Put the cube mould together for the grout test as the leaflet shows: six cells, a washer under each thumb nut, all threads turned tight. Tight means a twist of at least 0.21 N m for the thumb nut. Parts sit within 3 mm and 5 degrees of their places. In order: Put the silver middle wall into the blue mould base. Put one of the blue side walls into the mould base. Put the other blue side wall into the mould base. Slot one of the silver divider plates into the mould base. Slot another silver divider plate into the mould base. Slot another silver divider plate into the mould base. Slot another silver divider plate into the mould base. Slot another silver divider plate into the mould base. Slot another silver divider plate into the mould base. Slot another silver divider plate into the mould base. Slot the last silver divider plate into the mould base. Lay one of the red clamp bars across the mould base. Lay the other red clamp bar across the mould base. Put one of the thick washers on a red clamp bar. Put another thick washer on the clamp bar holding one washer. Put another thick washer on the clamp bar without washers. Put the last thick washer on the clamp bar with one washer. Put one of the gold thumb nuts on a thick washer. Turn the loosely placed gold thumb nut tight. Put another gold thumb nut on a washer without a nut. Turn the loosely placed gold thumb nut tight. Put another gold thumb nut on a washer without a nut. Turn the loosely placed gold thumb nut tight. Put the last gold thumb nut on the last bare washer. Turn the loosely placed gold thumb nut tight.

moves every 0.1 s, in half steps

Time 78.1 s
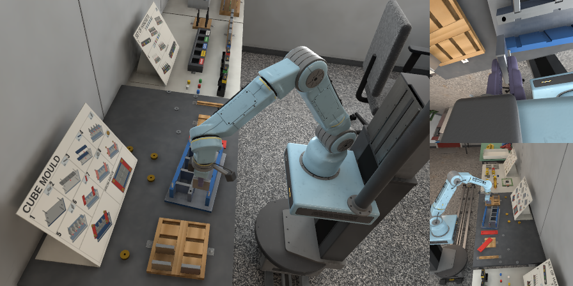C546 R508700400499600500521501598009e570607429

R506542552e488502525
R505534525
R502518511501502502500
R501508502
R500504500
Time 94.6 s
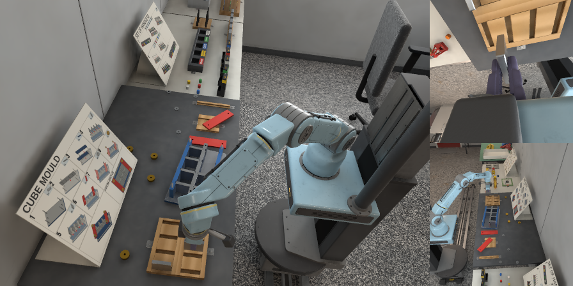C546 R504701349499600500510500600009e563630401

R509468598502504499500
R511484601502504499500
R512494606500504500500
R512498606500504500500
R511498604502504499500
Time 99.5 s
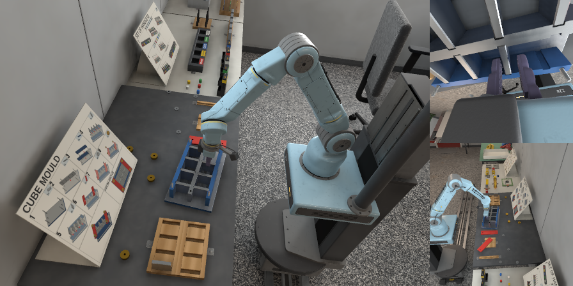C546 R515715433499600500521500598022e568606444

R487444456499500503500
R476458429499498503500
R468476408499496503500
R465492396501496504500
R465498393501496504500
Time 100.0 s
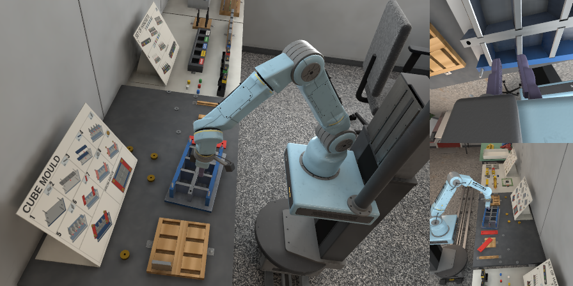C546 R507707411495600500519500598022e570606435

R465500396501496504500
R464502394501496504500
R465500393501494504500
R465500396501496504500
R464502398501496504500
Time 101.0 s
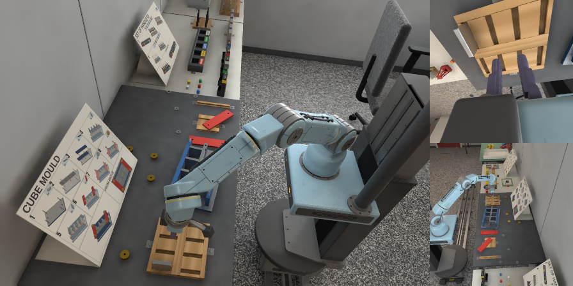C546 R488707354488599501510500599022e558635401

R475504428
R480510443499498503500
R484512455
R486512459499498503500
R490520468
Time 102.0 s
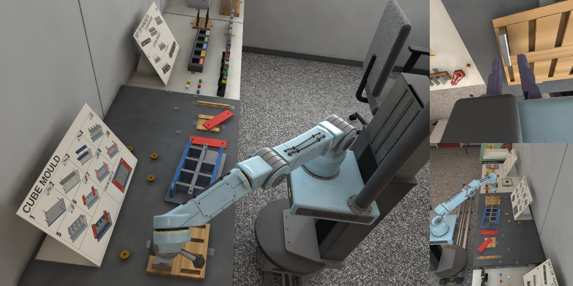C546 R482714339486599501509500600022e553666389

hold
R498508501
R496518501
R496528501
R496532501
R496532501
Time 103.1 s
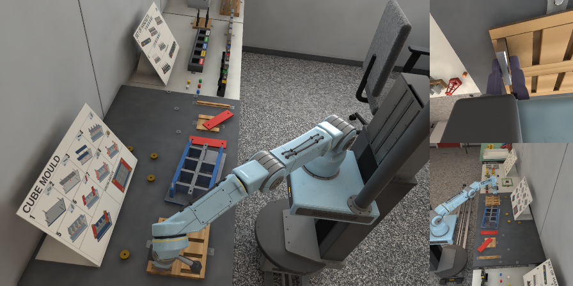C546 R481723340485599502509500600012e552670389

R500500500500500500488
hold
hold
hold
hold
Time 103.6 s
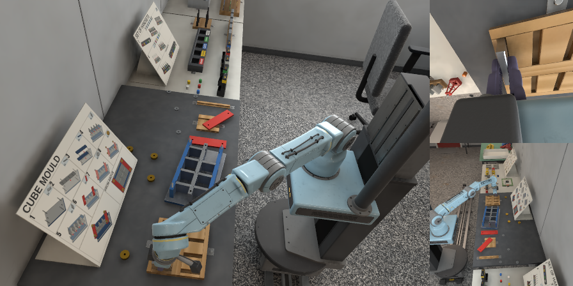C546 R481723340485599502509500600009e552670389

hold
R499480503
R502460506
R505448518
R509450530500502500500
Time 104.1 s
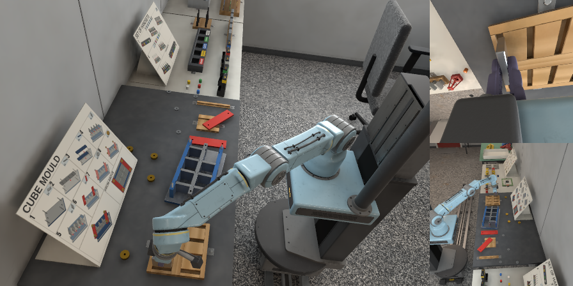C546 R481716341485599502509500600009e553662390

R512450538
R514458549
R518470562500502500500
R522478575499504498500e514410556
R527484586
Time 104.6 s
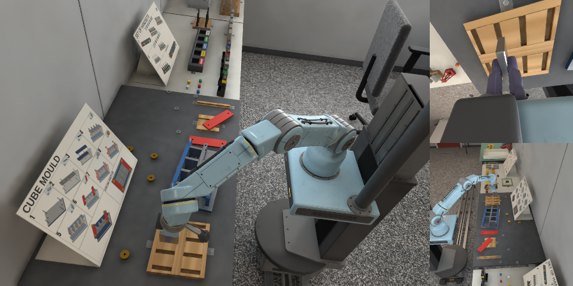C546 R486707356485599501511500599009e557637401

R531488598502504499500
R533490601
R531490602500504500500
R531492602500504500500
R534490603502504499500
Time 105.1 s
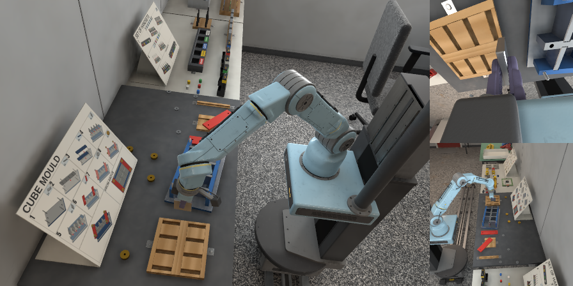C546 R495705384485599502514500599009e564617418

R533490601502504499500
R531492602500504500500
R531492602500504500500
R532490599
R533490601502504499500
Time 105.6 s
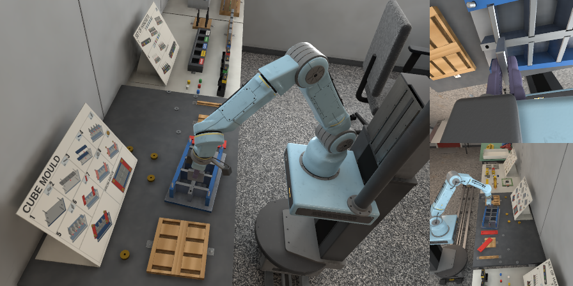C546 R504703411485599502517500599009e572605433

R532490604
R531492602499504498500
R533492601499504498500
R533498598500504500500
R533504591
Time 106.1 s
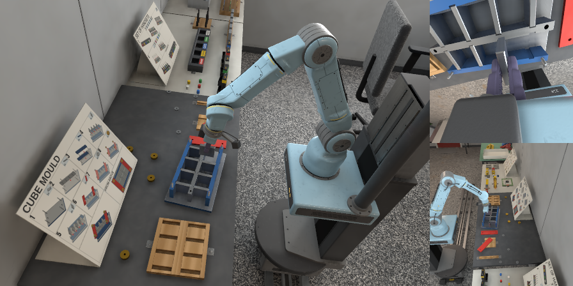C546 R513702439486599503521500598009e580598447

R528514566
R520524537
R509522513
R503514505
R501508502
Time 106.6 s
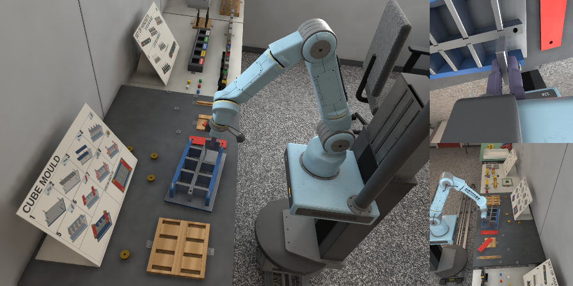C546 R518706449486599503521500598009e580598451

R502504499
hold
R500500500
hold
hold
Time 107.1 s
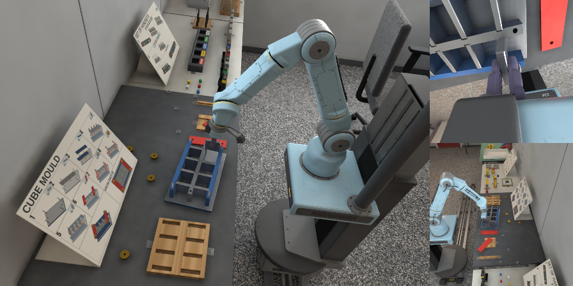C546 R518707449486599503521500598009e580598451

R502502499501502502500
R503504498501502504500
R503504498
hold
R500504500
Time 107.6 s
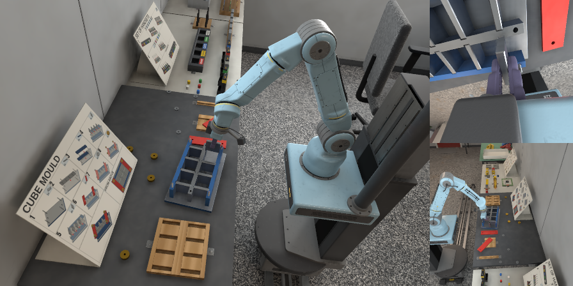C546 R518708449484599503522500598009e580598450

R500506500
R500510500
R500510500
hold
hold
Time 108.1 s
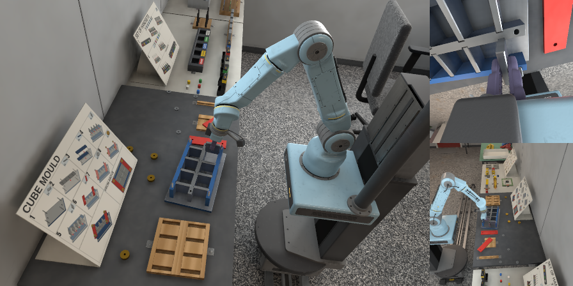C546 R518711448484599503522501598009e578599450

hold
R500514500
R502532499
R500542500
R501540502
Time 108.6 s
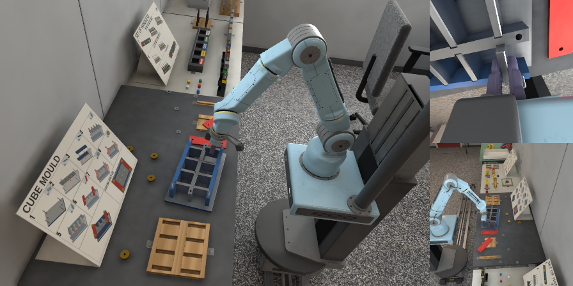C546 R518717448484599503522501598009e574601450

R501530502
R500520500500500500513
R501510502
hold
hold
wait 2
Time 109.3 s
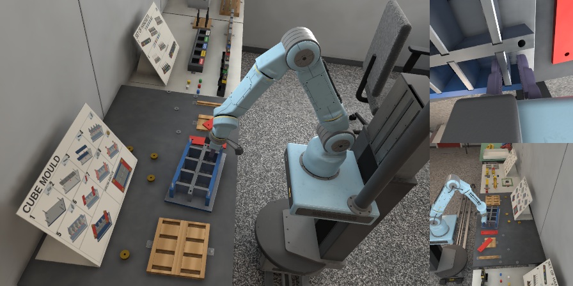C546 R518721448484599503521501598022e571604449

R503480498500500500533
R504458499
R502446513501498497500
R495450535500494493500
R485472571497490485500
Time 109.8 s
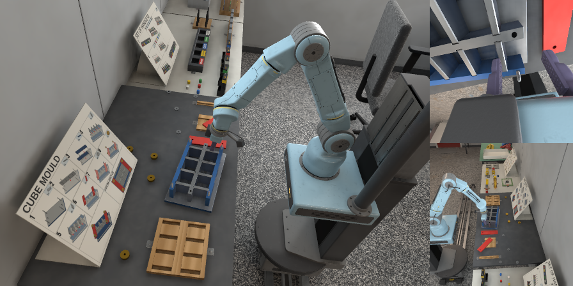C546 R518711451486599503519500598055e577599453

R483504585495484479500
R480546577498486482500
R486570561498492489500
R493570536
R496554519
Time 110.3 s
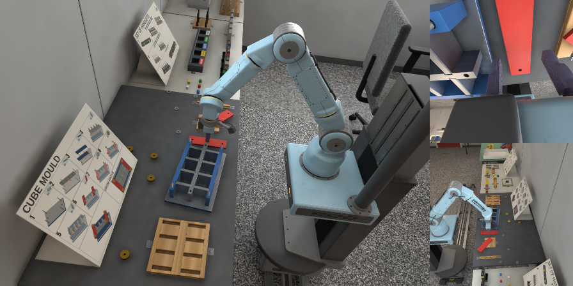C546 R514723469499600499510501599055e566609466

R499526506
hold
hold
R502510499
R502520499499500498500
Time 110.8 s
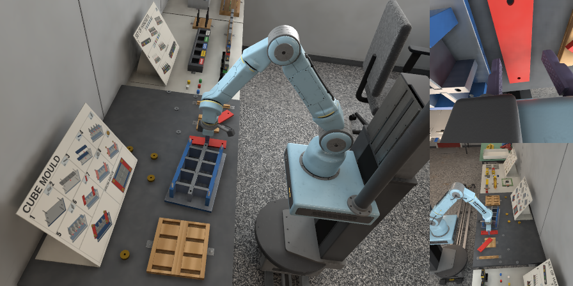C546 R514727470498600499510501599055e563611467

R501524497
R502520499502500499491
R501514502
R499506503
hold
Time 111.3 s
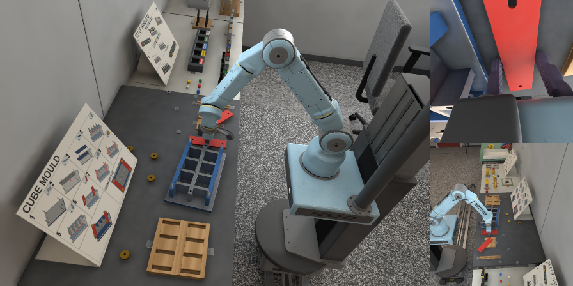C546 R514731470500600500510500599046e560614467

R501500502500500500460
R500500500500500500460
R500500500500500500490
R500500500498500501490
R500500500500500500490
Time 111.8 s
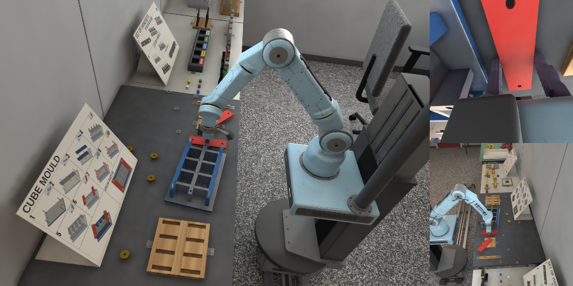C546 R514731470499600499510501599043e560614467

R500500500500500500500
hold
hold
hold
hold
R501480497
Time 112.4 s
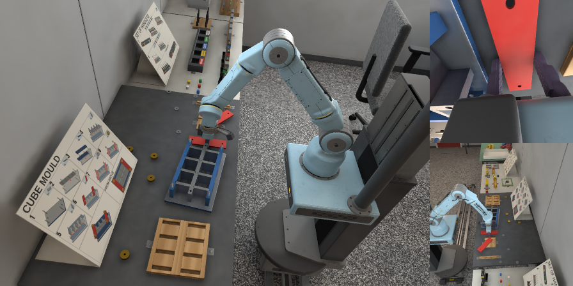C546 R514731470500600499510501599043e560614467

R498456494
R497426488
R495406479
R495398467500502500500
R494410456500506500500
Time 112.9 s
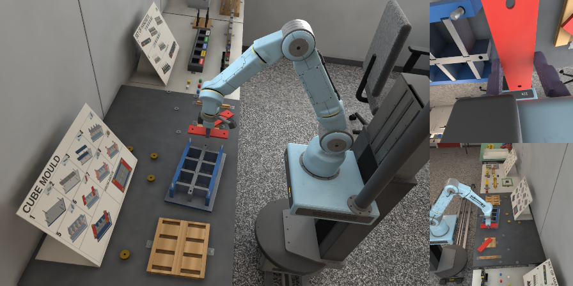C546 R513709464499600499512501599043e571604463

R489442442500510500500
R488474436502512499500
R488500447503510501500e490504478
R493516468501506502500e485508489
R497518488500504500500e487508495
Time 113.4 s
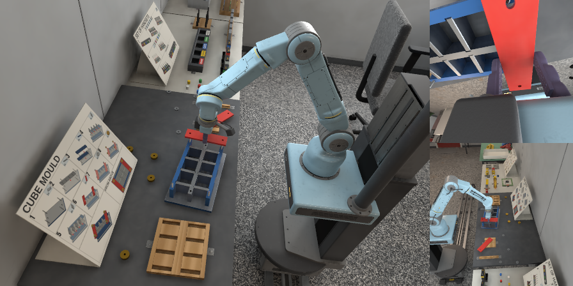C546 R511707452499600500520500598043e572602456

R499512496
R501504502
R501502502
hold
hold
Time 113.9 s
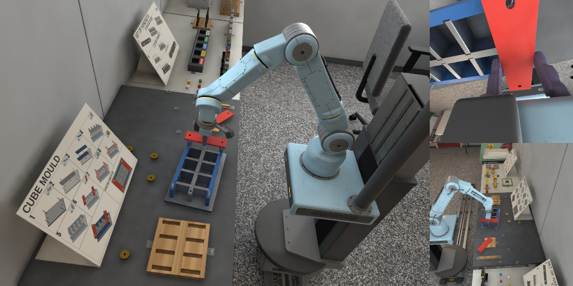C546 R511708451499600500521500598043e571603456

hold
R501500502
R501502502
R501506502
R501508502
R500510500
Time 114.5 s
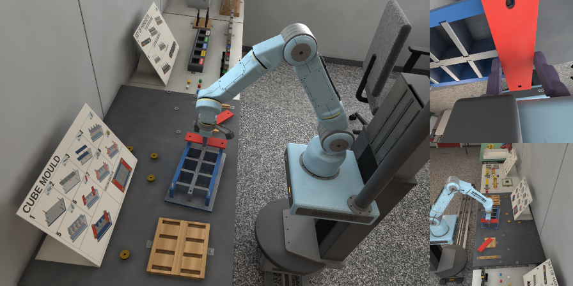C546 R511710452499600500521500598043e570604456

R500514500
R500522500501500502500
R501520502
R502512499
R501508497
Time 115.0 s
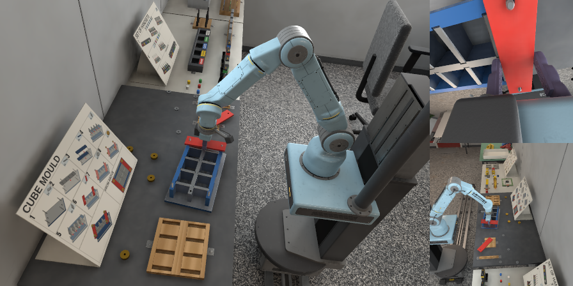C546 R511714452498600501521500598043e568606456

hold
R501506497499500498511
hold
hold
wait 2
R499500503
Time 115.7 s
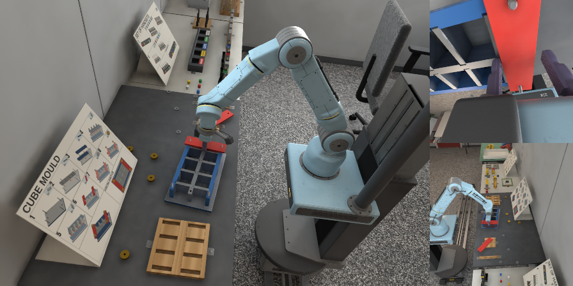C546 R511715451498600500521500598055e567606456

R501500504
hold
hold
R500486500
R501470502502498499500
